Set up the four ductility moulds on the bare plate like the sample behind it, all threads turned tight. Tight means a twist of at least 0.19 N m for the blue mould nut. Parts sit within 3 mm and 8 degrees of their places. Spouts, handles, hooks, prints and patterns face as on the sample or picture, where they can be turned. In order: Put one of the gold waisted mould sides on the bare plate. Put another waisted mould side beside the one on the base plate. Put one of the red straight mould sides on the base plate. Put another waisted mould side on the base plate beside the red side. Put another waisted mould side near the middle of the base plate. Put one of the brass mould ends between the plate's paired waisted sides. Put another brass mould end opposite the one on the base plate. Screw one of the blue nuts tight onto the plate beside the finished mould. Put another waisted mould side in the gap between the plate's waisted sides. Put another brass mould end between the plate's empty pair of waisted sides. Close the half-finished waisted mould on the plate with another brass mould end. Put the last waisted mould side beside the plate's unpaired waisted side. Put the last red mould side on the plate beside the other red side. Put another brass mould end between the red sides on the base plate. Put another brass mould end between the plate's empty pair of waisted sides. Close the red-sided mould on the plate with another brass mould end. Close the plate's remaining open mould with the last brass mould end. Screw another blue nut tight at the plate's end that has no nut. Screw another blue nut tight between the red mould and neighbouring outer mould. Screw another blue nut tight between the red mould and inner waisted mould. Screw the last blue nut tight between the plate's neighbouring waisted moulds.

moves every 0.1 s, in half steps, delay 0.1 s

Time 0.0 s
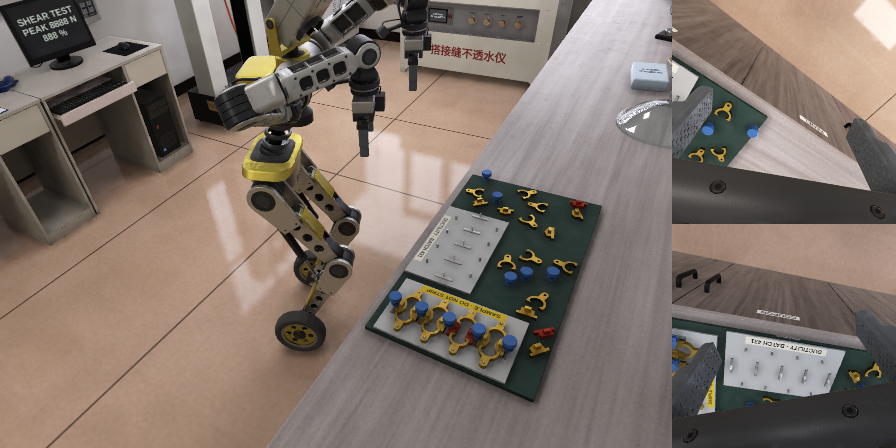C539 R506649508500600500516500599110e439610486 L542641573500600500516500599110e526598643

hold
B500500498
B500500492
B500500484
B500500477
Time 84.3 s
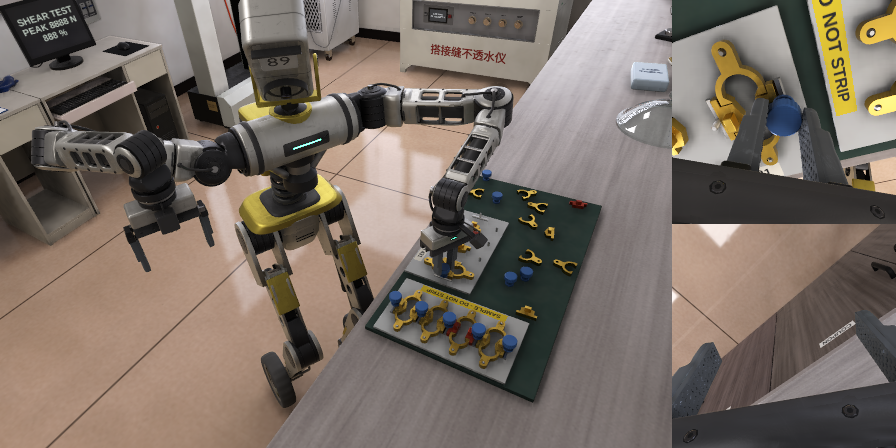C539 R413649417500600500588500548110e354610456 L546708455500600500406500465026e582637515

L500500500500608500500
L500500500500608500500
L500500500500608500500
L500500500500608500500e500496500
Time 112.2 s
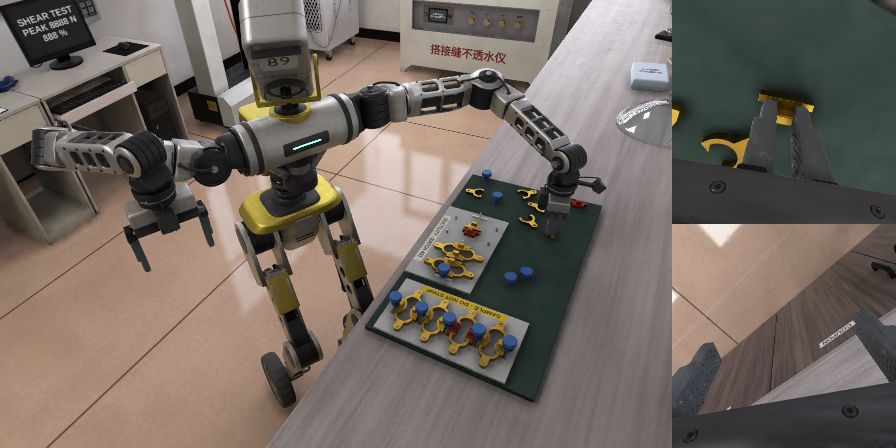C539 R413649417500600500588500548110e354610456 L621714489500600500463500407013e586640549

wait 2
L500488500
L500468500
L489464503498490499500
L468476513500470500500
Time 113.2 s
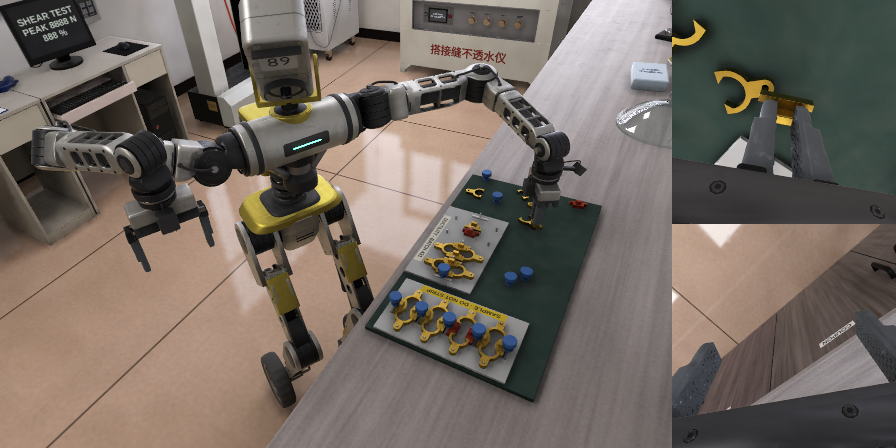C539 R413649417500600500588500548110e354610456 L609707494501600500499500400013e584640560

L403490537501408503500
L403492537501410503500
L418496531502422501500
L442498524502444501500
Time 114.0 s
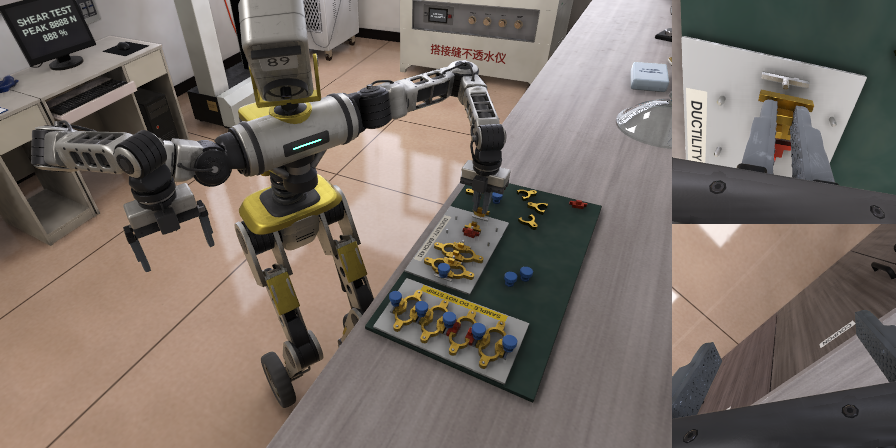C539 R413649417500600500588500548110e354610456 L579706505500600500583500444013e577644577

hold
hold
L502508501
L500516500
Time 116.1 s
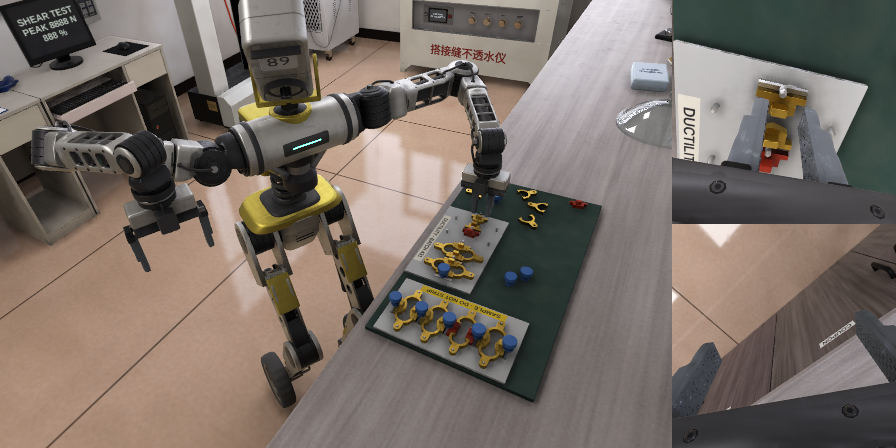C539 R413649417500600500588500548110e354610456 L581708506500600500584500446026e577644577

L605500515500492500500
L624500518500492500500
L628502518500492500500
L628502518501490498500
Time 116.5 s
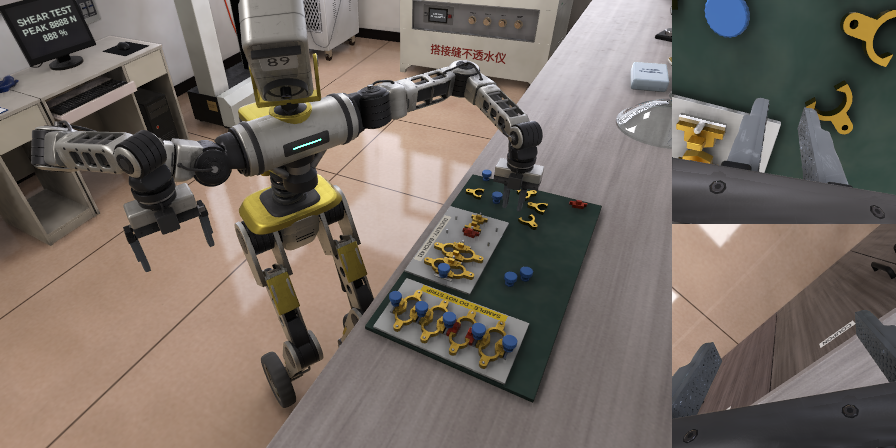C539 R413649417500600500588500548110e354610456 L605708509499600500587500451026e577643576

L629500517501490498500
L625500517501492498500
L616502516501492498500e525490432
Re500496500 L605502515499492497500e522490424
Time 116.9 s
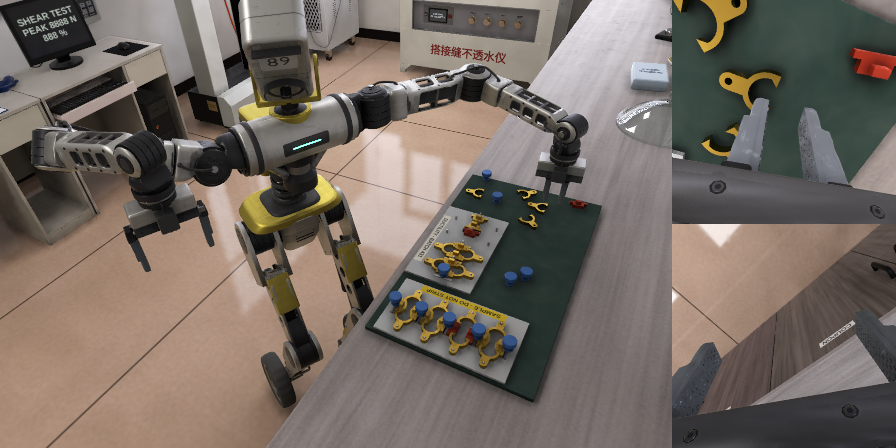C539 R413649417500600500588500548110e354610456 L633708513499600500590501457026e582642566

L585502511
L561500505499496497500
L530500503
L511500501
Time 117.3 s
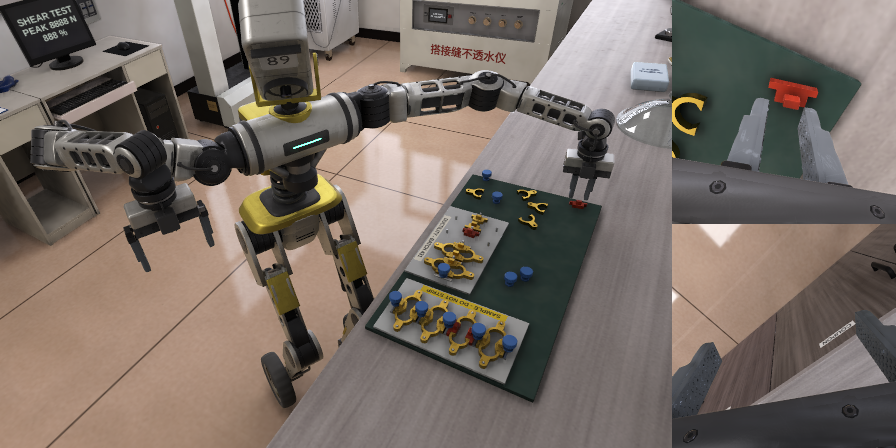C539 R413649417500600500588500548110e354609456 L649708516500600499592500461026e586641550

hold
hold
hold
L500502500
L500516500
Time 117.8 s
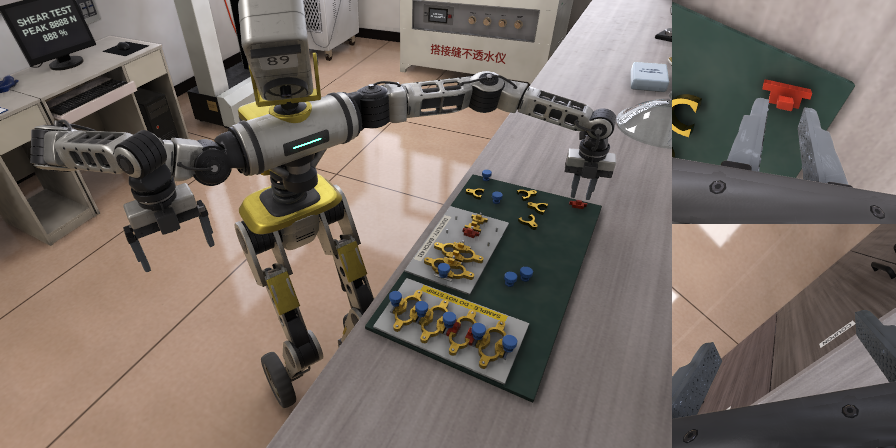C539 R413649417500600500588500548110e354609456 L649708516500600500592500461026e586642549

L502528501
L502526501
L501516498
L501508498
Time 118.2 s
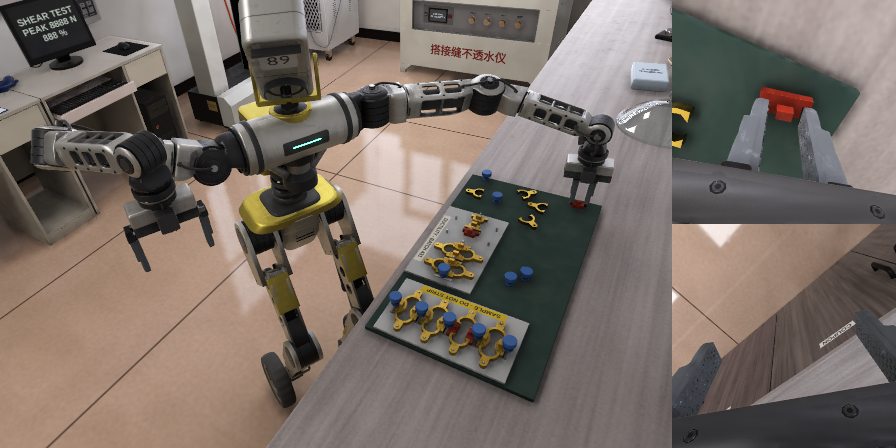C539 R413649417500600500588500548110e354609456 L650713516500600500592500461026e586643547

hold
hold
hold
L500500500502500501474
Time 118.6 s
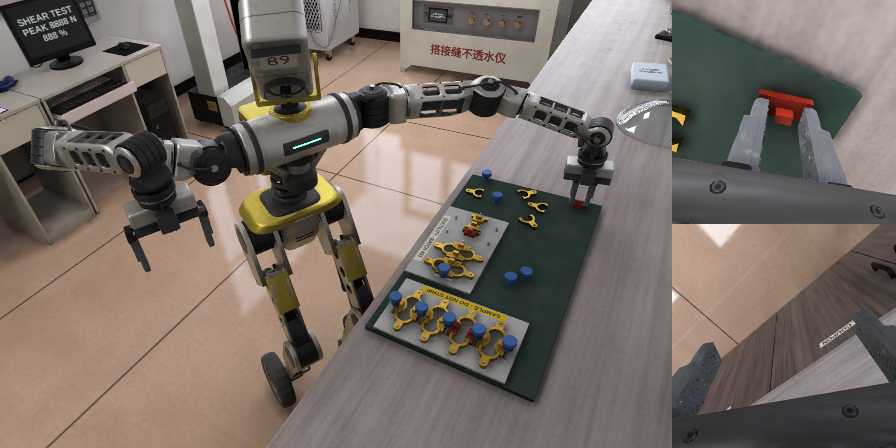C539 R413649417500600500588500548110e354609456 L650714516500600500592500461026e586644547

hold
hold
L499500502
hold
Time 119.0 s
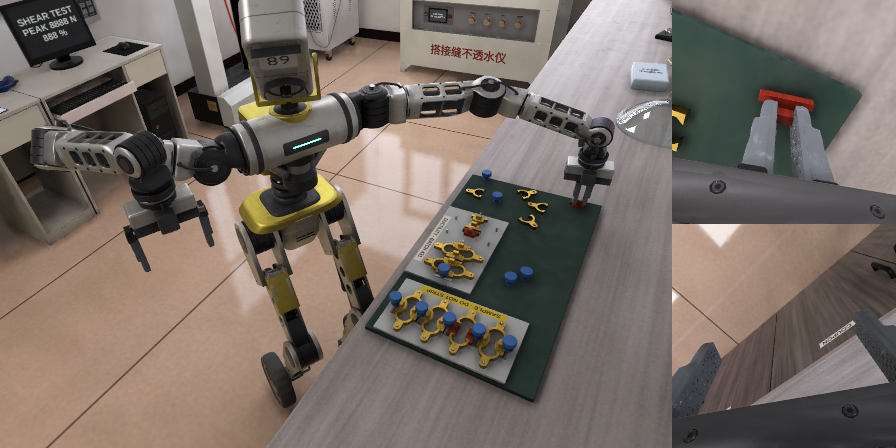C539 R413649417500600500588500548110e354609456 L650714516500600500592500461013e586644546

hold
L500488500
L500468500
L488466496500512500500
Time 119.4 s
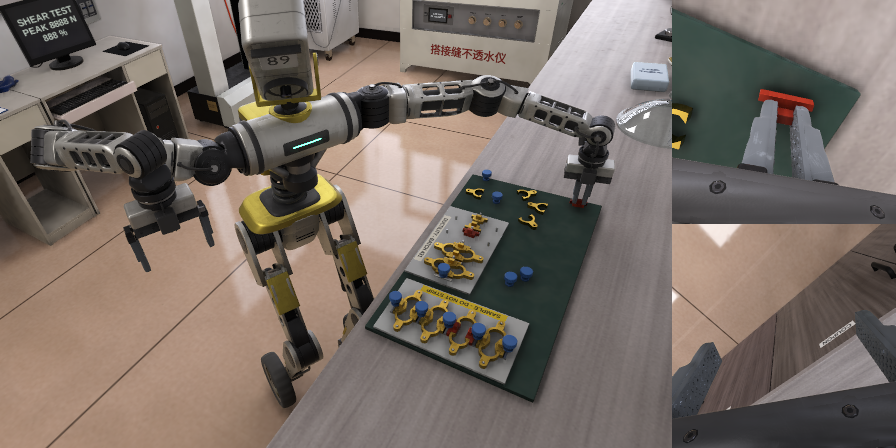C539 R413649417500600500588500548110e354609456 L650712516500600500592500461013e586643546

L472480489500532500500
L452492484500554500500
L432496475499578502500
L418496470499592502500
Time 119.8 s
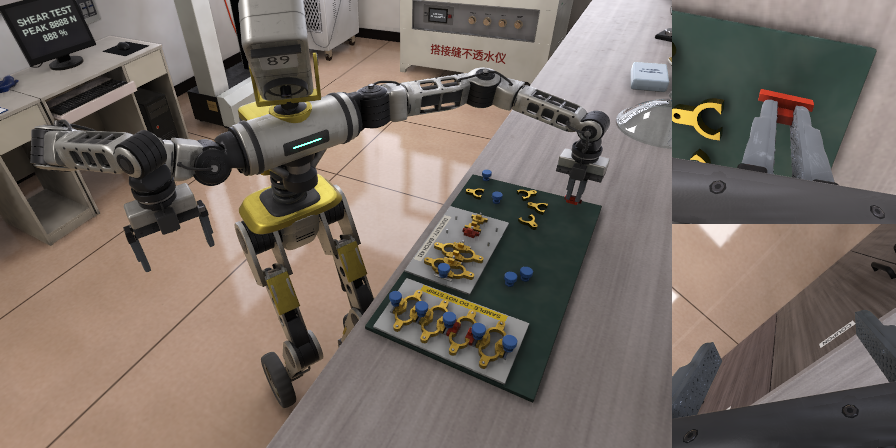C539 R413649417500600500588500548110e354609456 L642708513500600501575500434013e585641554

L413494467499596502500
L413494467499596502500
L415496468499596502500
L415496468500596500500
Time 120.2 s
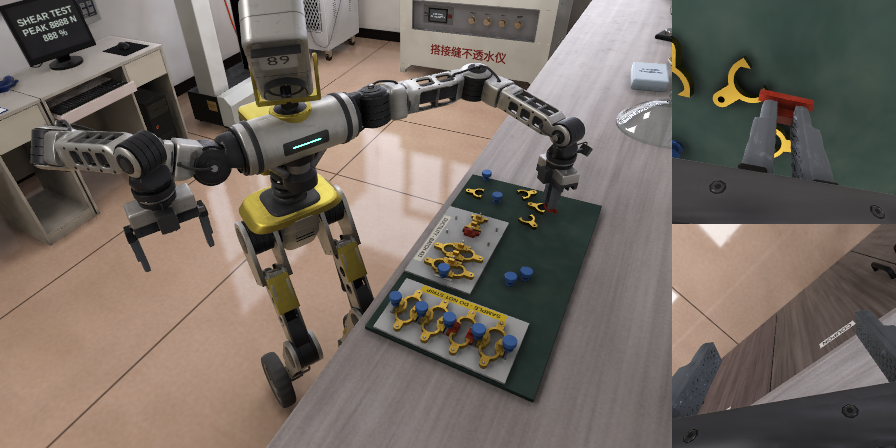C539 R413649417500600500588500548110e354609456 L623707506500600500511500401013e582641564

L415496468500596500500
L414496470501594503500
L416496471501594503500
L417494469499596502500
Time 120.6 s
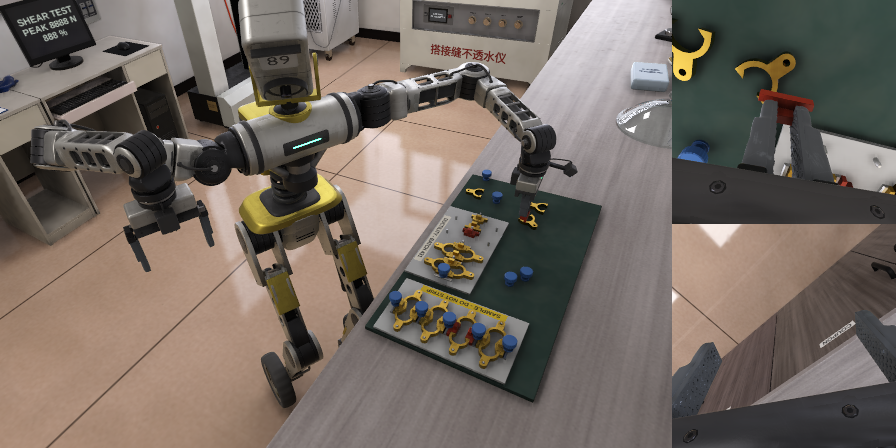C539 R413649417500600500588500548110e354609456 L604706499500600500441500419013e581642567

L415494468499596502500
L415498468500596500500
Re502500501 L417498469500596500500e510492473
L417500469501594503500e510488464
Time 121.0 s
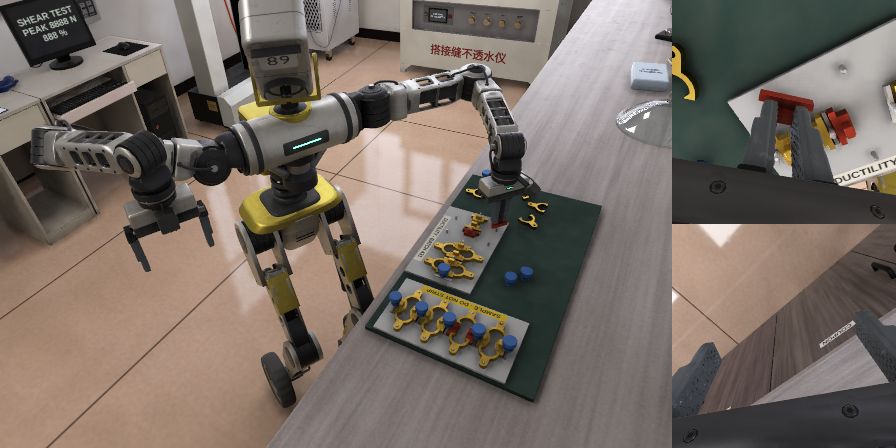C539 R413649417500600500588500548110e354609456 L585705492501600500402501480013e582642565

L417498469499594502500e510490460
L427500475500582500500
L449500482500558500500
L470504489499534502500
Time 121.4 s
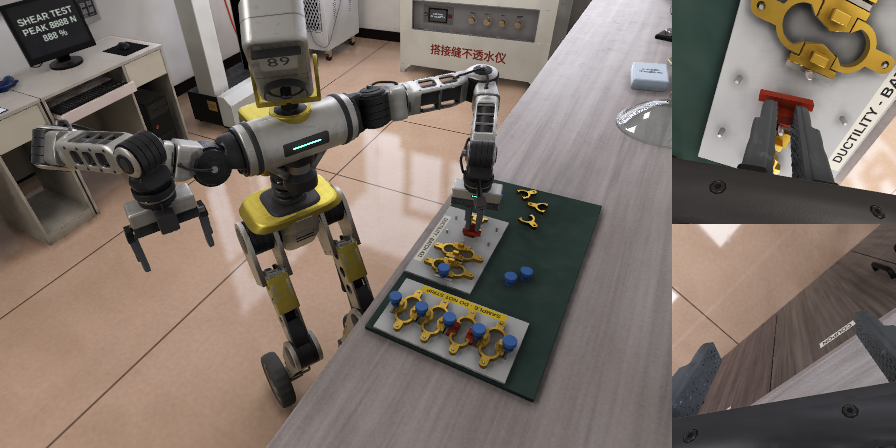C539 R413649417500600500588500548110e355609457 L568705486501600500410501544013e585639556

L485510494499516502500
L495510497500506500500
hold
hold
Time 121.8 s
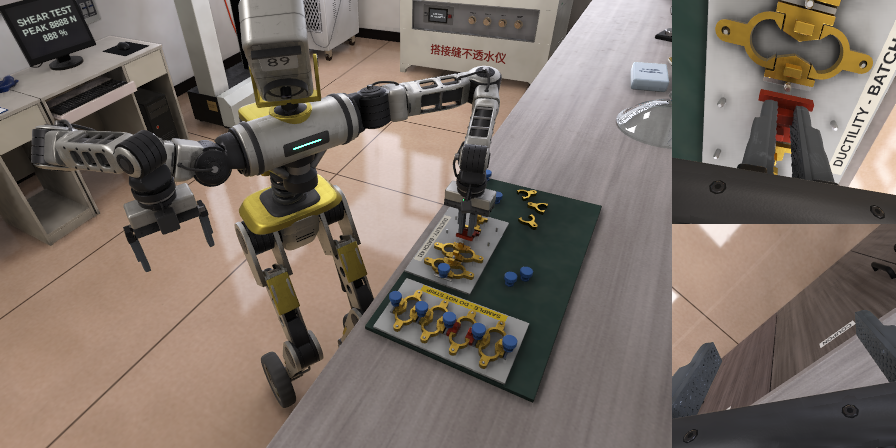C539 R413649417500600500588500548110e355609457 L565706485500600500416500555013e585639553

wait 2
L499508502
L501516503
L502518501
L500518500
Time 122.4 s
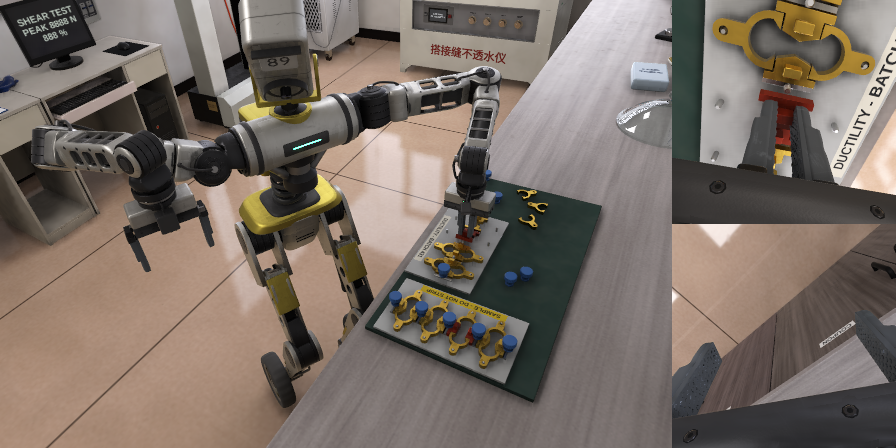C539 R413649417500600500588500548110e355609457 L565708485500600500416500555013e585640553

L498516499
L500514500
hold
hold
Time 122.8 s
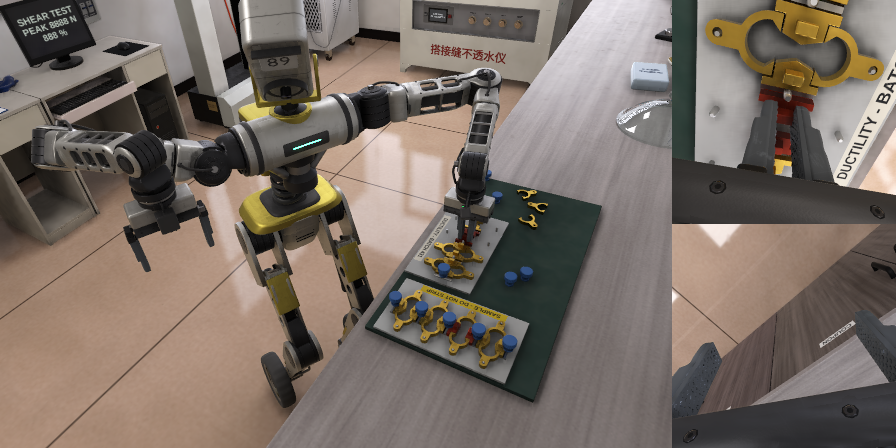C539 R413649417500600500588500548110e355609457 L565712485500600500416500555013e585641552

hold
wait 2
L500500500500500500514
hold
hold
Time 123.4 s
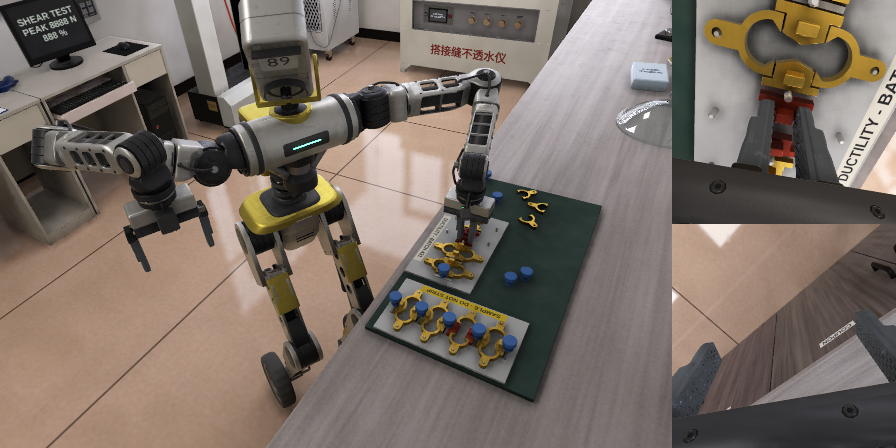C539 R413649417500600500588500548110e355609457 L565712485500600500416500555027e585641552

hold
L500492500
L500478500
L512474502500494500500
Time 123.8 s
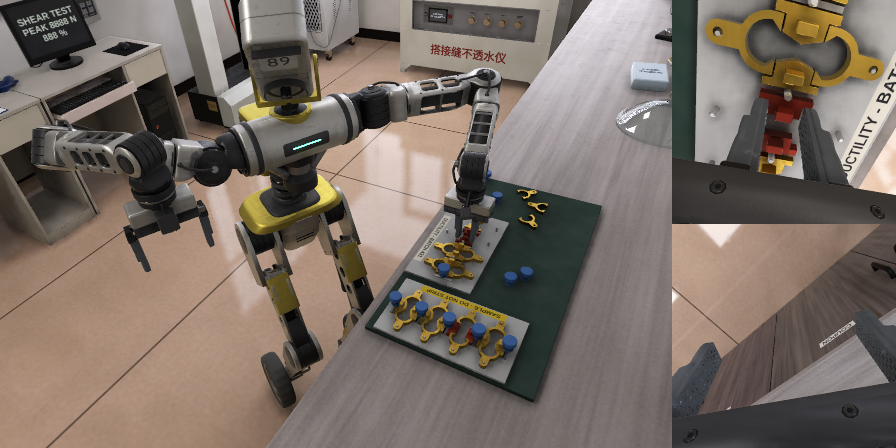C539 R413649417500600500588500548110e355609457 L565711485500600500416500555027e585641553

L534488509500482500500
L564498516500468500500
L590500523500454500500
L605500529500446500500
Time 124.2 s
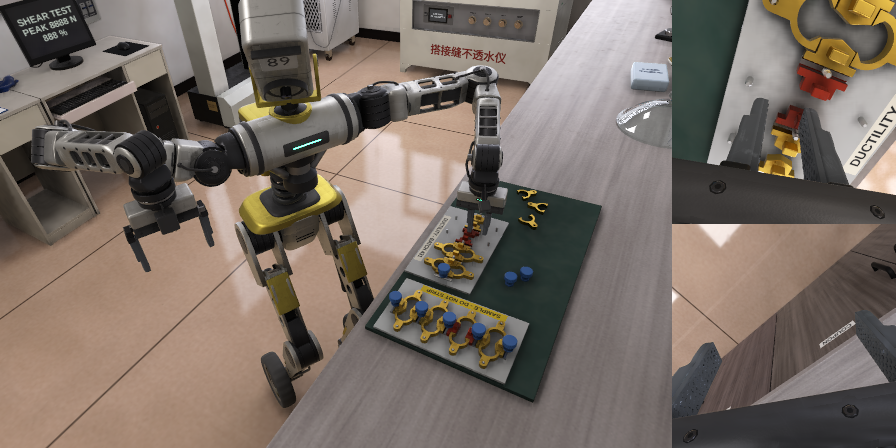C539 R413649417500600500588500548110e355609457 L576708487500600500408500538027e584641557

L608502530500444500500
L609502529500444500500
L609502529500444500500
L595502526501452498500
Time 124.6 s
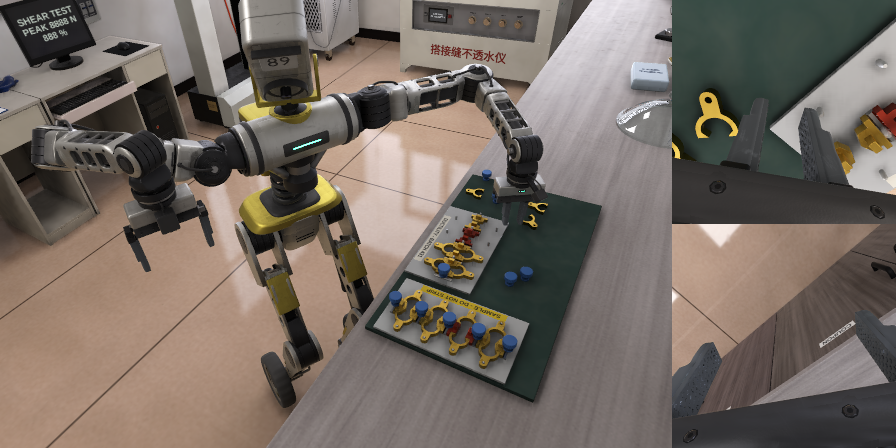C539 R413649417500600500588500548110e355609457 L600708494499600500400499496027e583642563

L569502519501464498500
L540500510501478498500
L516500504
hold
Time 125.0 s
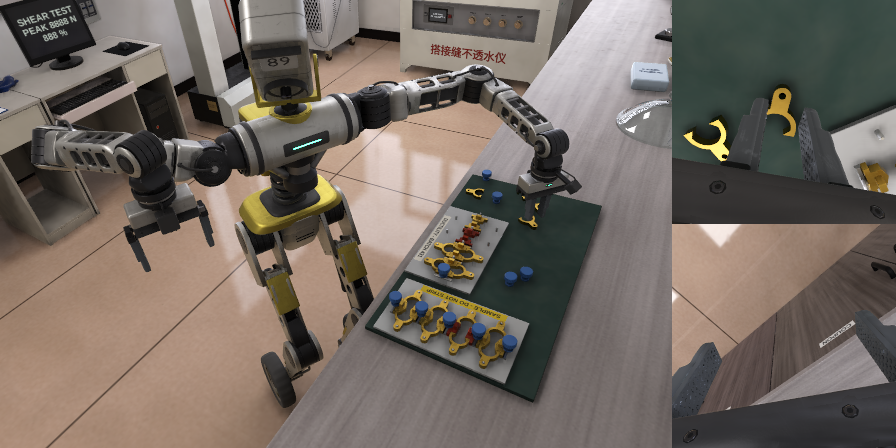C539 R413649417500600500588500548110e355609457 L613708498500600500404500472027e583642562

L500500500500500500500
hold
hold
L498522499
L500542500e503498490
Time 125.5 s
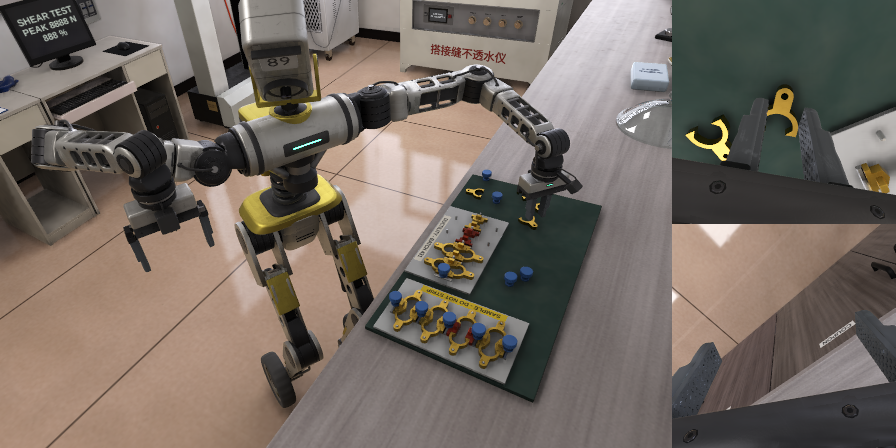C539 R413649417500600500588500548110e355609457 L613709498500600500404500472027e583642562

L503540499
L501526498
L497514501
hold
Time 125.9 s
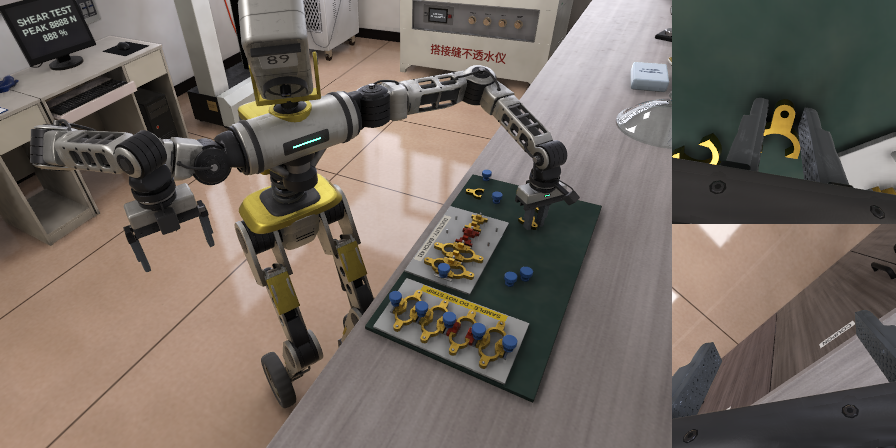C539 R413649417500600500588500548110e354609456 L613717498500600500404500472027e584642561

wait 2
L501500498500500500473
hold
L500500500
hold
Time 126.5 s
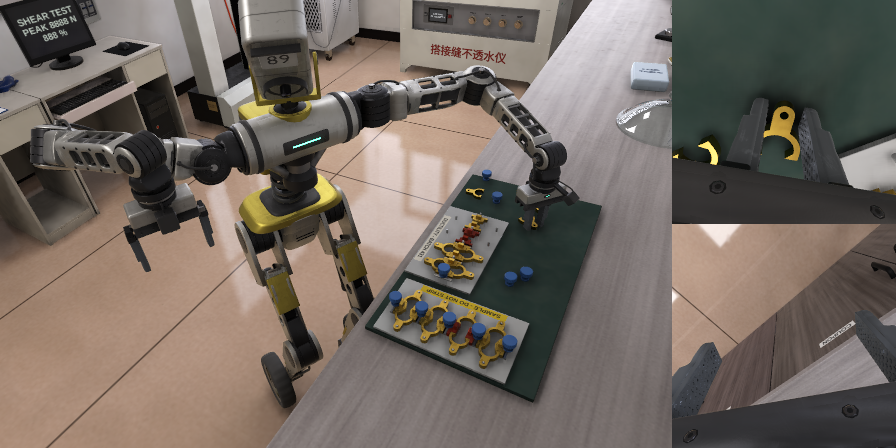C539 R413649417500600500588500548110e354609456 L613717498500600500404500472027e584642560

hold
hold
hold
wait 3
L500488500
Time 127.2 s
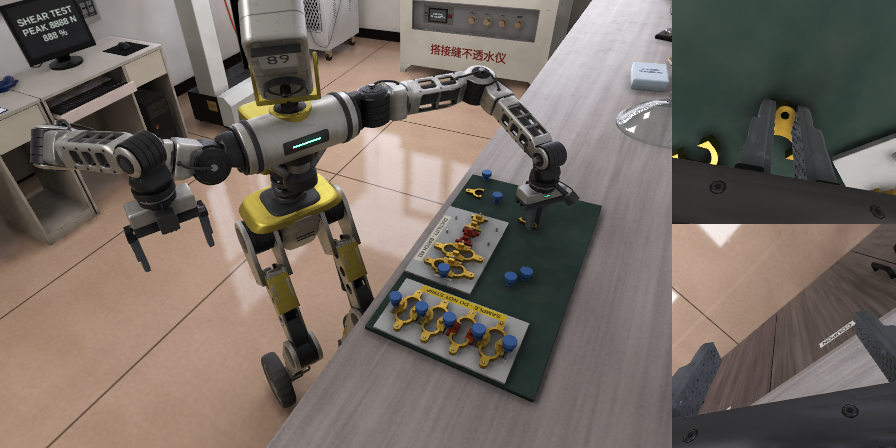C539 R413649417500600500588500548110e354609456 L613717498500600500404500472015e584642560

L500468500
L488462493500494500500
L466470484500480500500
L438480472500464500500
